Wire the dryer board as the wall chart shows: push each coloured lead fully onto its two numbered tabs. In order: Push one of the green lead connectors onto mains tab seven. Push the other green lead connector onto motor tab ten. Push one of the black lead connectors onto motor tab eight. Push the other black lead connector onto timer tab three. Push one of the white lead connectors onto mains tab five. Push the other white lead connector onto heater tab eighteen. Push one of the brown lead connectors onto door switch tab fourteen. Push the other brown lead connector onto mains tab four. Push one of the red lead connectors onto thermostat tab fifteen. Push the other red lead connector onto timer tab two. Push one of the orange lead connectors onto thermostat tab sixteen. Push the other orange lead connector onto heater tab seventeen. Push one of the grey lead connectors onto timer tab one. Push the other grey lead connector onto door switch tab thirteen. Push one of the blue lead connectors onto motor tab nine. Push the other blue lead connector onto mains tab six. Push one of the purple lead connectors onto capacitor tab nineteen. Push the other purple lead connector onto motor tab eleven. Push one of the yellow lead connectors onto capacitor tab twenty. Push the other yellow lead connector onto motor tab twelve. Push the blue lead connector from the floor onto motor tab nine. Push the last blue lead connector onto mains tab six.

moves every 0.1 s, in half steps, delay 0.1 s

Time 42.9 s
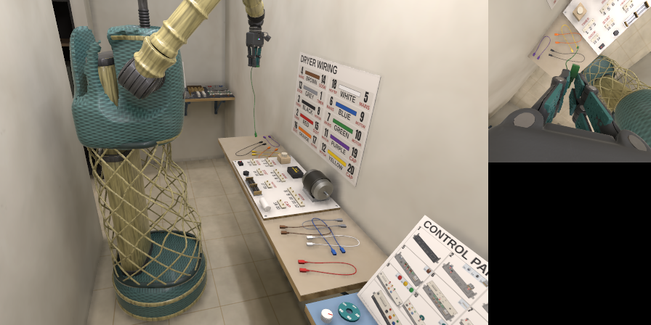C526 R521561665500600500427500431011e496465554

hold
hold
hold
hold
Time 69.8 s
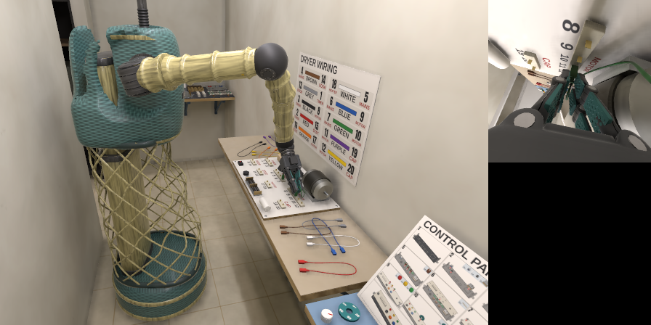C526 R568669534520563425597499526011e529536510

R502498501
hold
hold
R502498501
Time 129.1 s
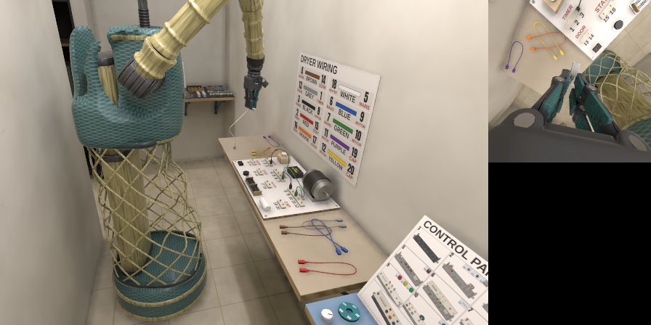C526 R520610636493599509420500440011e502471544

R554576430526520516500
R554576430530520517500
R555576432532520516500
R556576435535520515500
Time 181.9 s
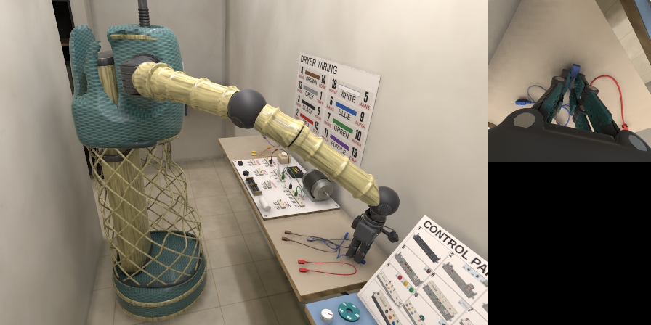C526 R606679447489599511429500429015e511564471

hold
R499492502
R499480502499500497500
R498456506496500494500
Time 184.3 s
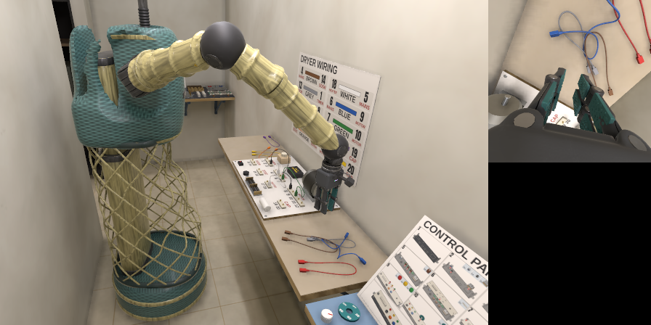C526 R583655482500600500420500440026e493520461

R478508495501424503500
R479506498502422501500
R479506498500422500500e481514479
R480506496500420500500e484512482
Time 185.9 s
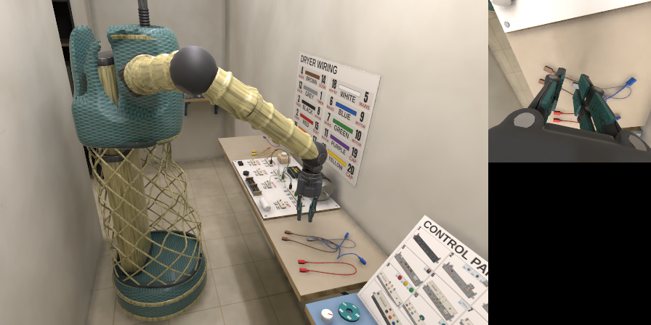C526 R566662478499600495599500488026e477533444

R481508498498422499500
R482508497498420499500
R480510496498420499500
R480512496498420499500
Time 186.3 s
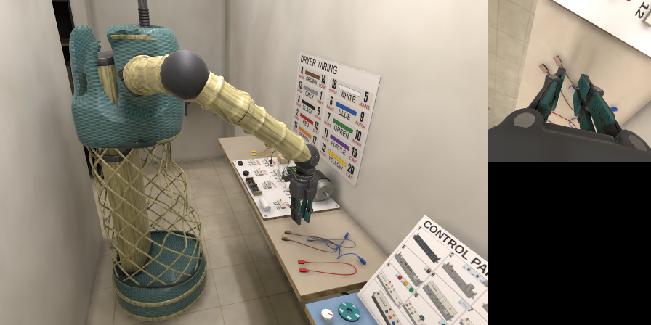C526 R562664477503600495588500547026e472535440

R482514497500424500500
R487518499500430500500
R493522501498438499500
R497520501498456499500
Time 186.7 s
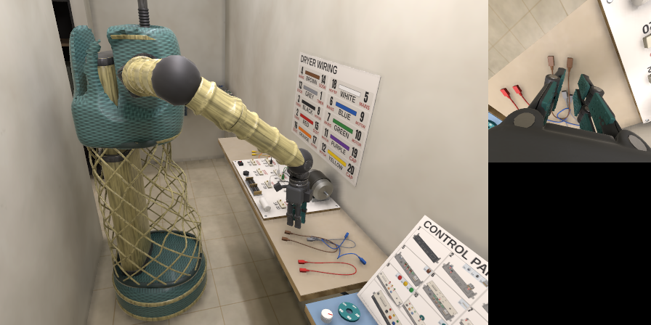C526 R559668476506600497551500586026e468538437

R499514502500474500500
hold
R499500502500498500500
hold
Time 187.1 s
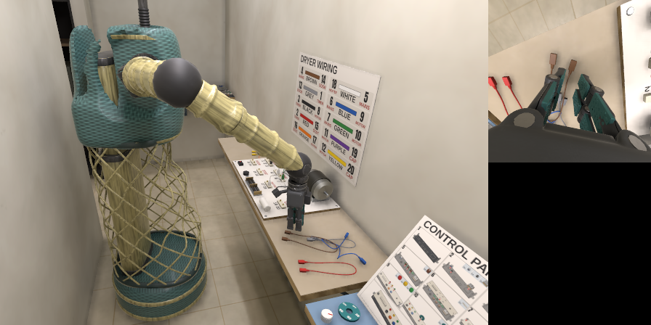C526 R558670476507600498535500594026e468539437

R500500500500500500500
hold
hold
R499510502
R502520501500502500500
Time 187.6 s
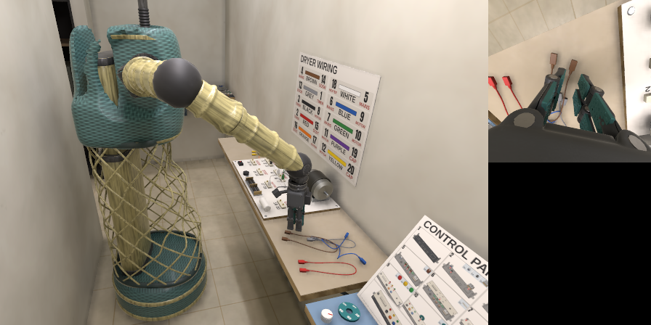C526 R559671476506600498535500594026e468540437

R503526499
R503524499500502500500
R500522500
R502520501
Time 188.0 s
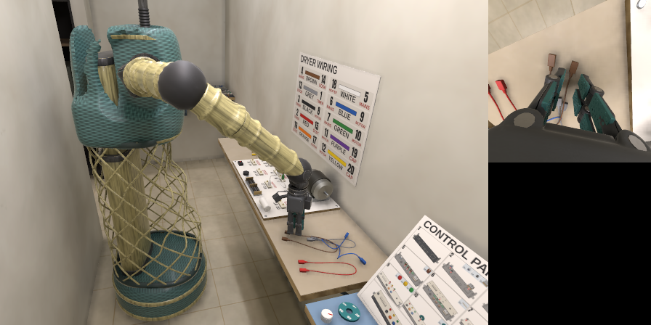C526 R559676475506600498536500593026e471541439

R502516501
R499512502
hold
R497504501500500500490
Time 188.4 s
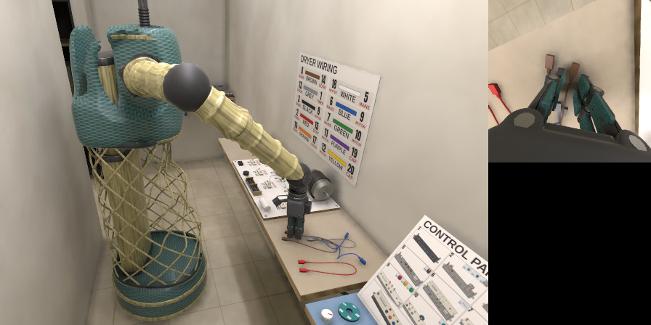C526 R559679475506600498536500593026e473542439

R497504501500500500490
R499504502500500500491
hold
hold
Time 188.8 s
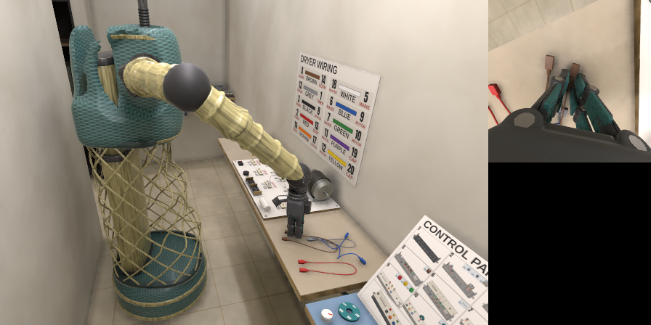C526 R559679475506600498536500593013e473542440

hold
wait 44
R500502500499500497496
hold
hold
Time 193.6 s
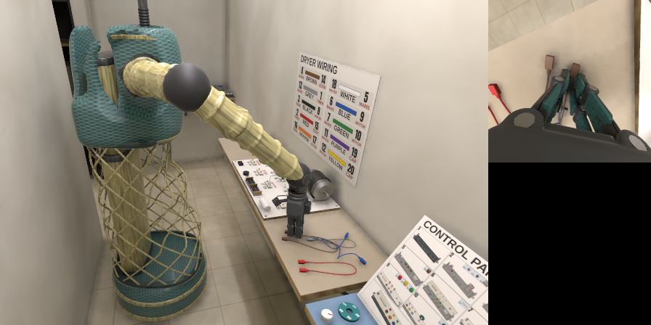C526 R559679475506600497536500593012e473542440

R500502500500500500500
hold
hold
R499492502500500500500
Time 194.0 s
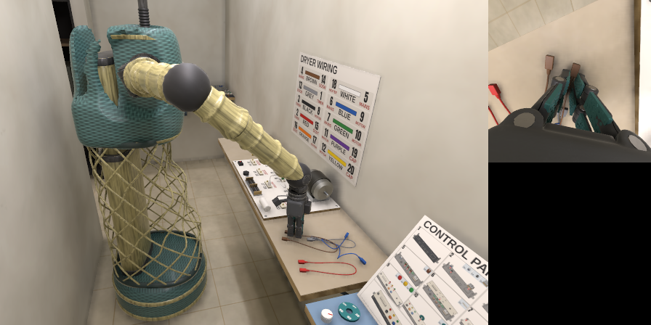C526 R559679475506600498536500593011e473542439

R499478502501500503500
R504454500502500505500
R511432496503500508500
R531412489503500508500
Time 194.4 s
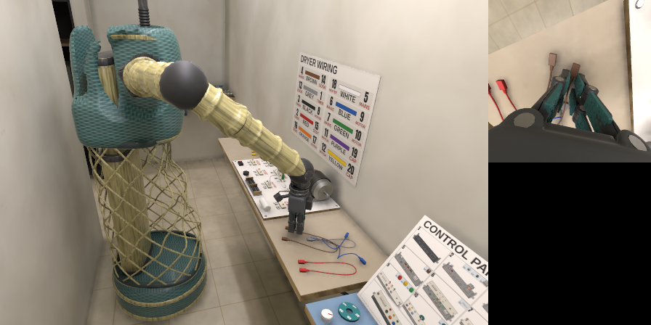C526 R560673475503600499536500593011e471541439

R549402482
R562400477
R568400473499500502500
R570400474
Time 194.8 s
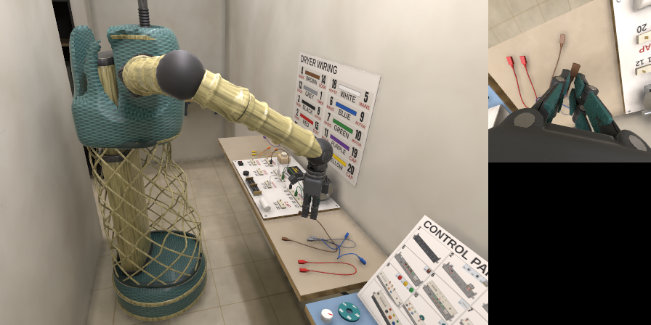C526 R571652470501600500536499593011e470535439

R570400474499502502500
R565396476500510500500
R557392479500524500500
R542386483498548499500
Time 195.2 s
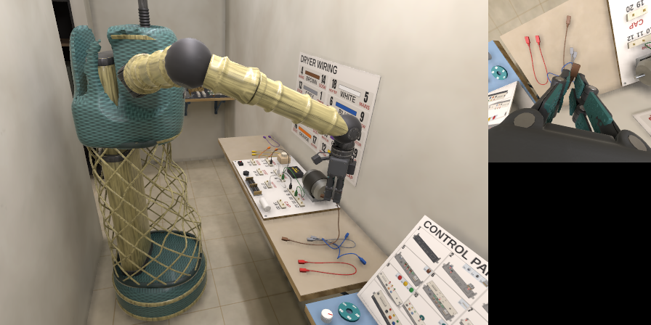C526 R585630464500600501542499591011e474529443

R526382490498570499500
R512380497498588499500
R504384502499600502500
R500400500499606502500
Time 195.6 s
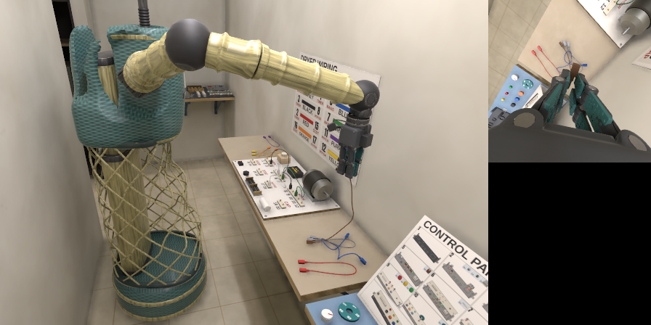C526 R590605462501600500584500555011e474519447

R501416503500608500500e493444521
R499434502500606500500
R499442502500606500500
R499452502499606502500
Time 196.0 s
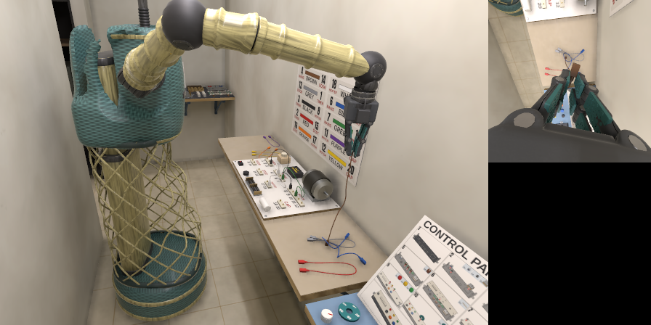C526 R590588462500600500597500478011e473507451

R499456502499606502500
R499462502500606500500e502456527
R499464502500606500500
R499466502500608500500
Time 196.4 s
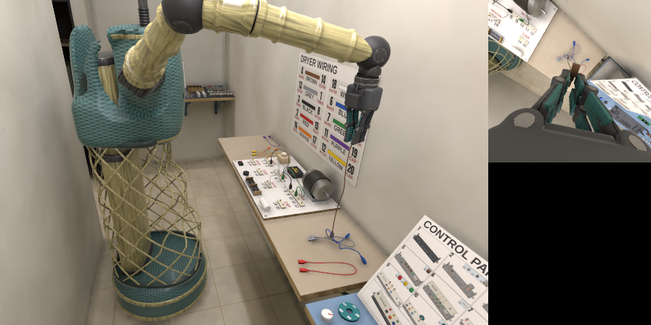C526 R590579462500600500552500414011e472499456

R499470502500610500500
R501468503500610500500e502456536
R499470502499610502500e506454542
R498468504499610502500e504456541
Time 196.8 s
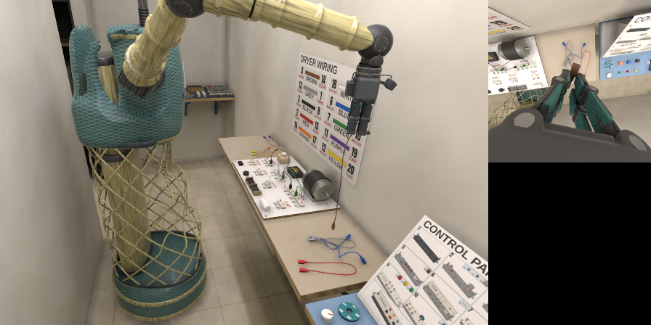C526 R591572462500600500473500404011e473490462

R498470504500608500500e504458541
R499474502498596499500e504462541
R499478502500580500500e504468537
R499484502500560500500e502482520
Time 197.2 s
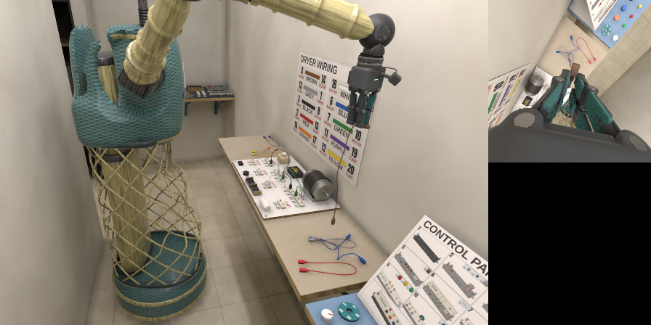C526 R590567462500600500414500450011e474481471

R500488500500540500500e499500497
R500494500500522500500e497510488
hold
hold
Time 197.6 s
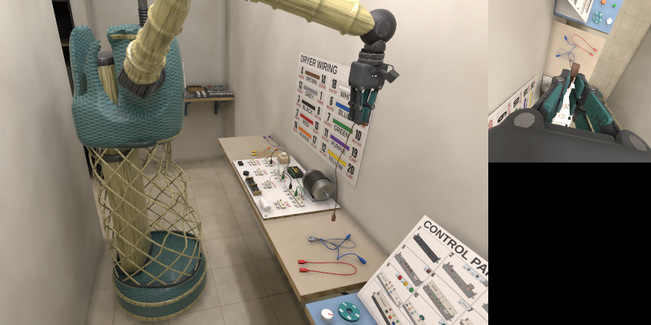C526 R591565462500600500403500474011e473479472

hold
hold
hold
hold
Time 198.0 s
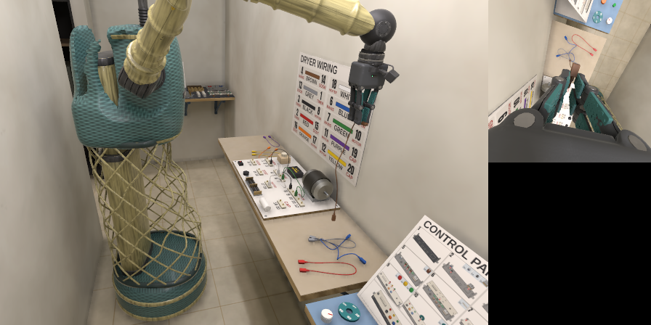C526 R591565462500600500403500474011e473480472

hold
R499498502
hold
hold
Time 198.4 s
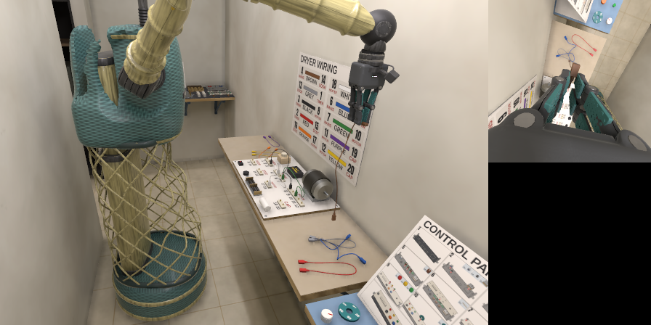C526 R591565462500600500403500474011e473480472

hold
hold
hold
hold
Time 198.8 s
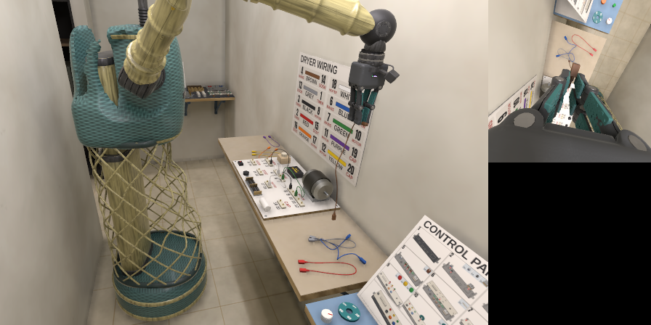C526 R591565462500600500404500474011e473480472

R497498507
R494498515500496500500
R492498525500492500500
R488498534500488500500
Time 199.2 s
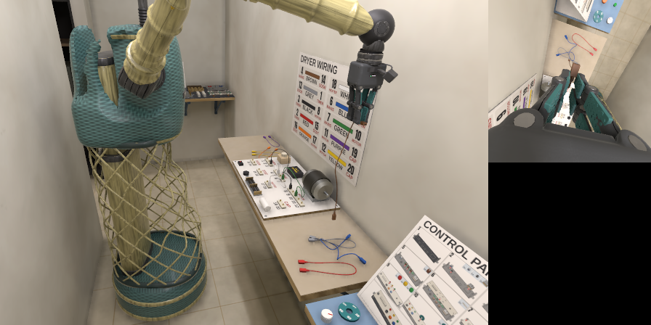C526 R590565464500600500404500472011e473479472

R484498548500484500500
R479498559500482500500
R474498570500482500500
R471498579500480500500
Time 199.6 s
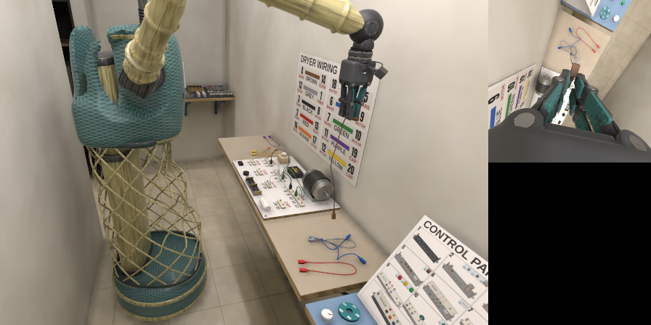C526 R586565474500600500408500461011e470477472

R466498590500478500500
R461498601500480500500
R456498614500480500500
R452498623501480503500
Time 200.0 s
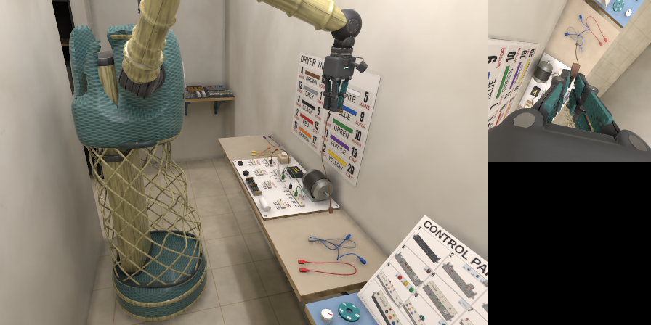C526 R579565494501600500415500447011e465472475

R447498634501480503500e489464535
R445498638502482501500e491462542
R441500642502484501500e493470536
R439500642502488501500e501490518
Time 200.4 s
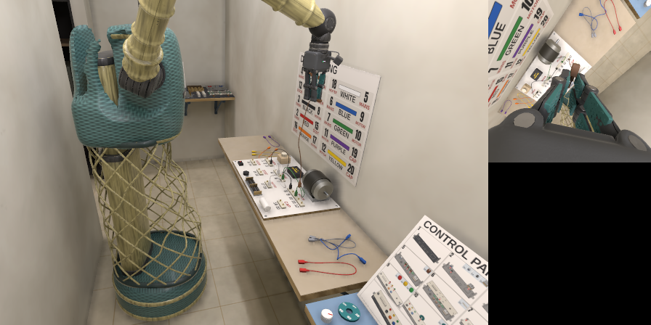C526 R567565523500600499424500435011e462464482

R442498640502492501500e508494517
R441500638e516498518
R439500642e520494528
R439498642502500501500e527498529
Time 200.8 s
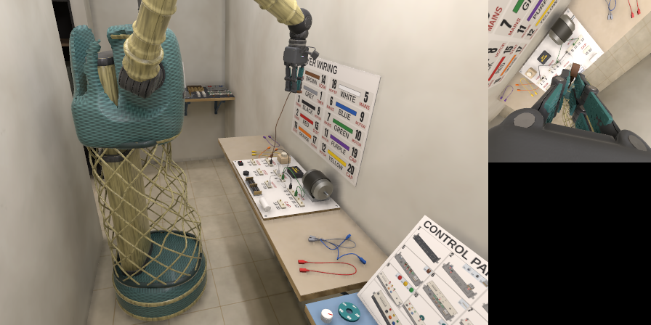C526 R554565553500600499427500431011e464461488

R437498641e529490545
R437500641e537496546
R440502640e538494558
R441502642e533482581
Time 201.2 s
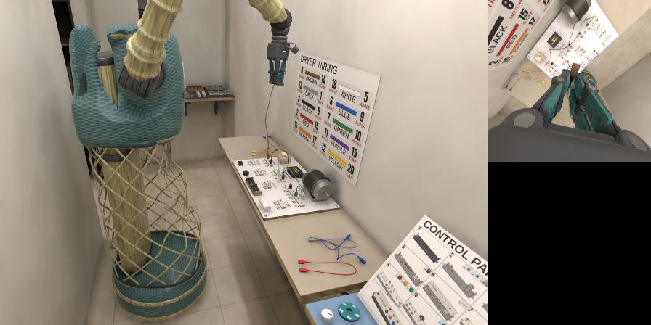C526 R541565584500600499427500431011e470458498

R443502643e539488582
R443504648e546500581
R447506645e538496595
R450506642e526488611
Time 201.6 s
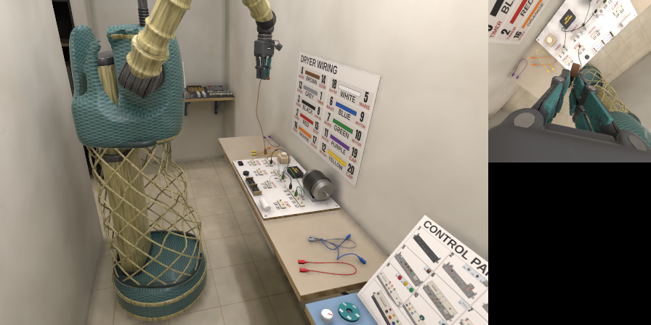C526 R529565615500600499427500431011e478456516

R449506644e521490618
R450508648e539512606
R452512647e543522608
R458514643e526516618
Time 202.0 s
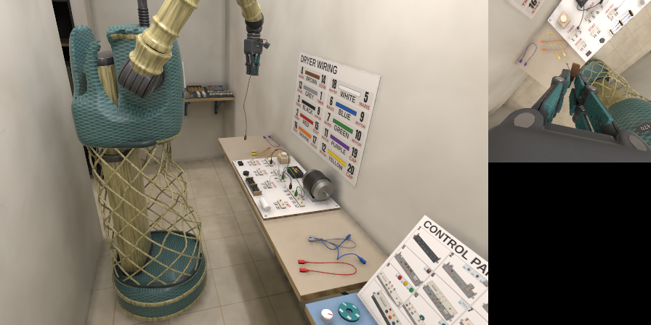C526 R518567646500600499427499431011e484454541

R461512638e512514620
R460510633
R462512623e519530597
R470512611e530540582
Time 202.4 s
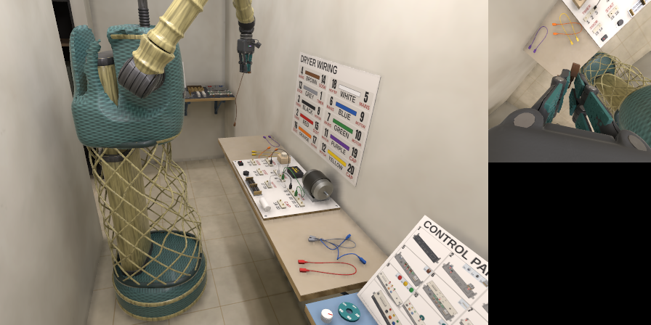C526 R509570674500600499428499431011e487458567

R479510595e528542571
R478510586e530546561
R478508576e522540555
R483506565e507526551
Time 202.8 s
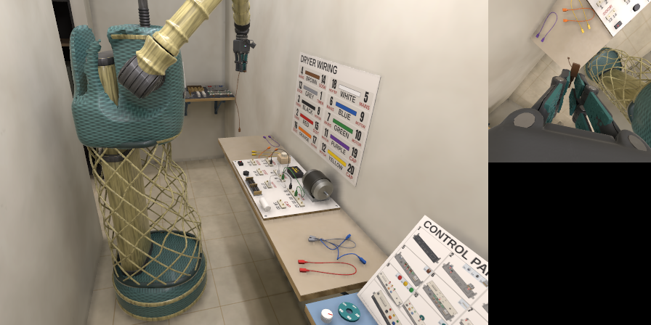C526 R504572694500600499427499431011e493466583

R488504549e499516543
R490504539e509522530
R493502527e520526515
R496502515e519522506
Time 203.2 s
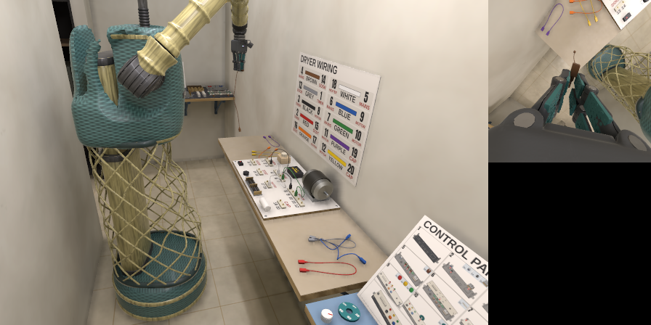C526 R501573705500600500427500431011e494472592

Re510512502
hold
hold
hold
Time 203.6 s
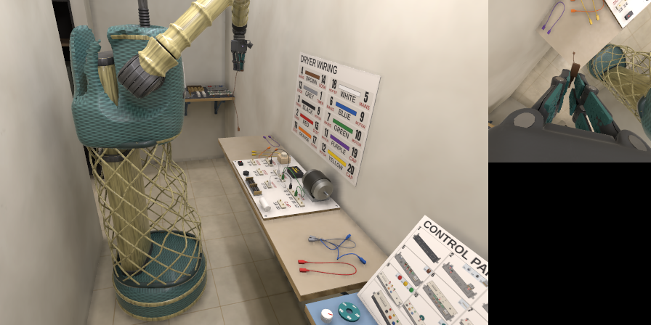C526 R501573706500600500427500431011e497475593

hold
hold
R500500500
R501500498
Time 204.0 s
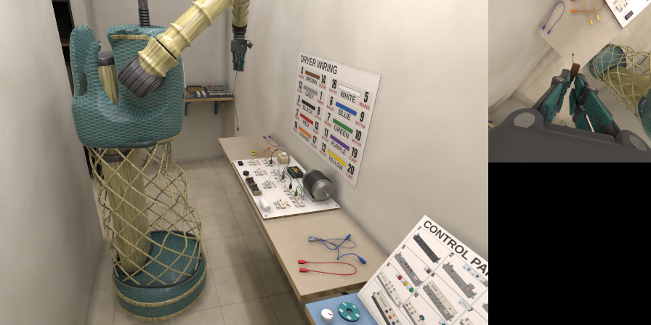C526 R501573706500600500427500431011e497475593

hold
hold
hold
hold
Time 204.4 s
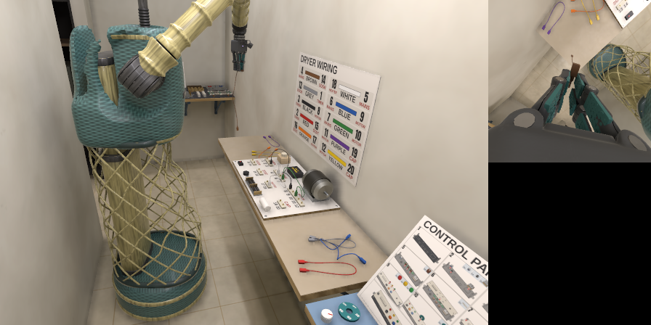C526 R501573706500600500427500431011e497475593

hold
R502508496
R503518488
R505534478
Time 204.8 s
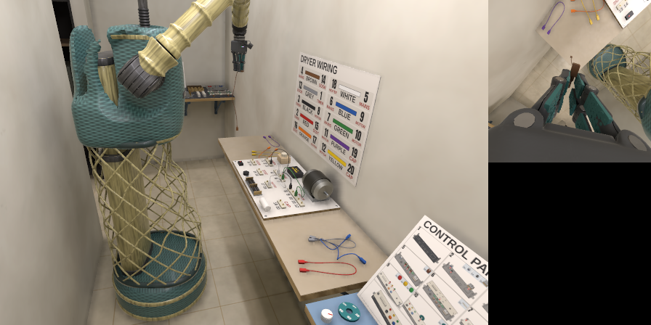C526 R501575705500600500427500431011e497475593

R510548467
R513564454
R515574439501500503500
R519578425505500504500
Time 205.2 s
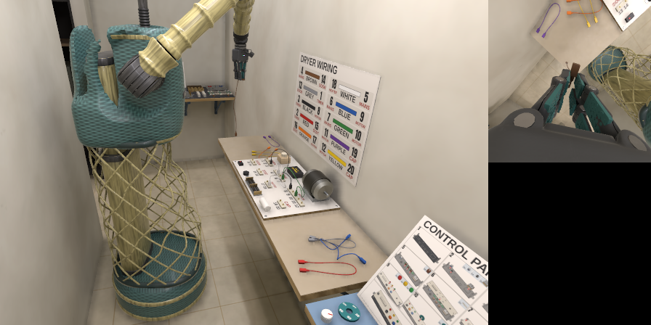C526 R503587697500600500427500431011e500477589

R524576414508502508500
R523574410508502508500
R524572408508500508500
R523572410509502508500
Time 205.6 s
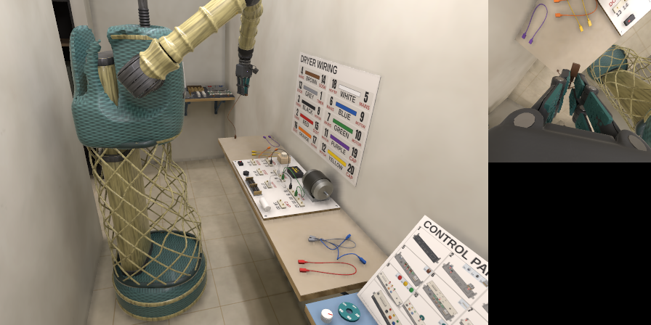C526 R508603679495600506427500432011e509481575

R524572413512508512500
R522574414517514516500
R521576415524520519500
R521578415528524521500
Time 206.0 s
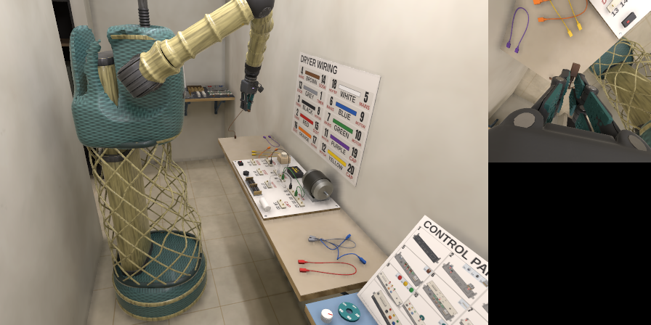C526 R513619660486597518422500438011e518491555

R523578416530526522500
R522578418531528520500
R522578418532528518500
R519576419533528514500
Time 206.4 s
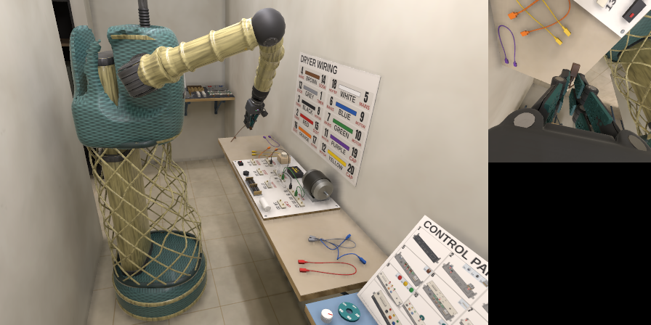C526 R518637642478587543411500455011e526511525

R521576422534526512500e482628349
R519578425528522510500
R519578434521516507500
R515570450512510503500
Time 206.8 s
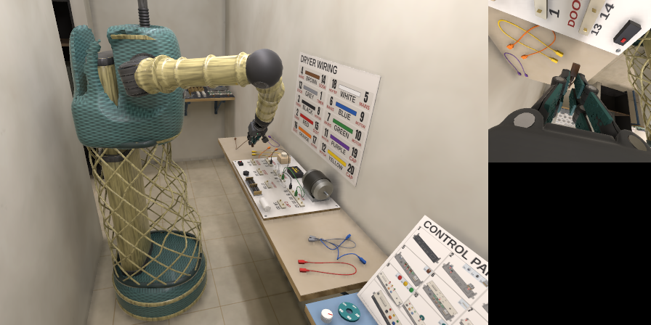C526 R522654625480573565404500471011e523539493

R511558464504504502500
R508540477
R503526488
R501512494
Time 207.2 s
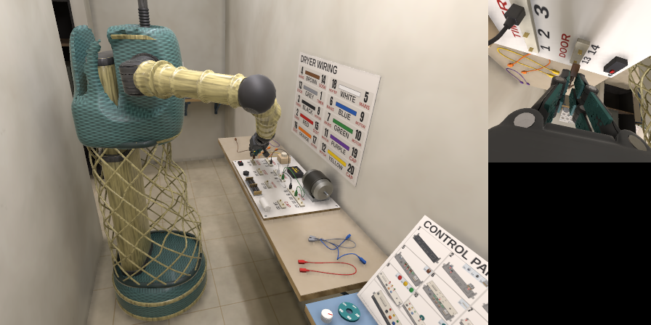C526 R524665618481571568404500474011e518555481

hold
hold
hold
hold
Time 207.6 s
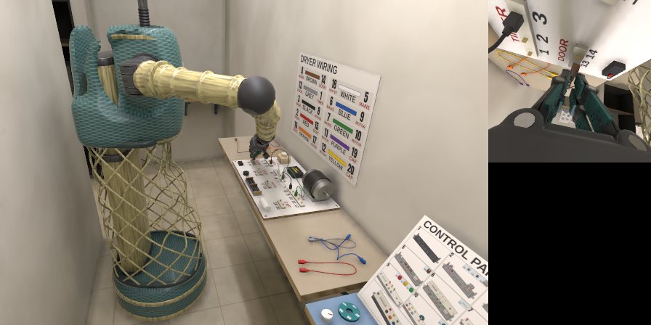C526 R524666617481571568403500474011e517556480

hold
hold
hold
R500506500
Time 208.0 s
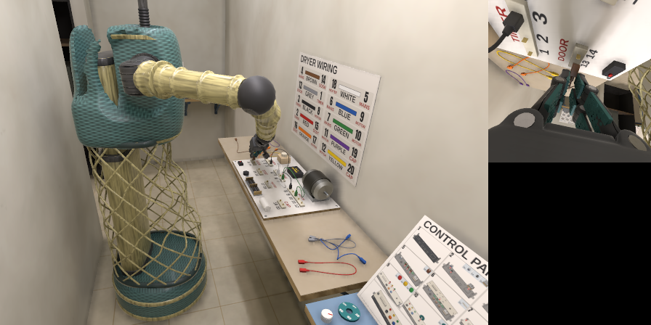C526 R524666617481571568403500474011e518556480

R501512498
R502510496
R502506496
R500504496
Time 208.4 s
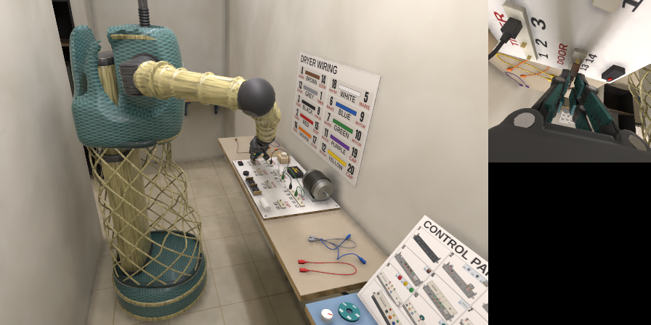C526 R524668616481571568404500474011e518558480

R502502494
R502502490
R503500488
R504500486
